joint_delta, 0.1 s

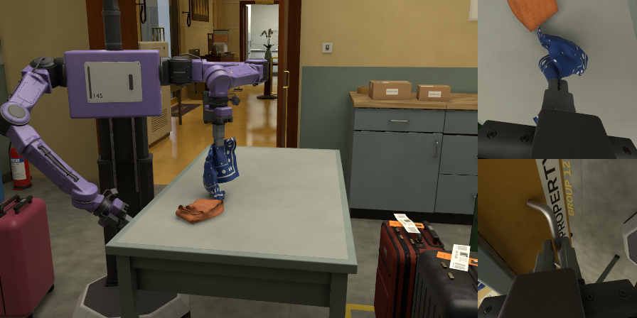R joints 66 16 55 76 -6 -15 -3, 412 73 54, -2 76 -65, -21 -64 -74, 12. L joints 89 91 90 128 -56 -108 12, 377 355 339, -1 0 -100, -87 -50 1, 2. Torso joints 797. Base. Camera 1878 194 682, -96 15 -26, 15 99 0

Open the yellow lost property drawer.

R485475503468503497501492 L499500499497499502495498
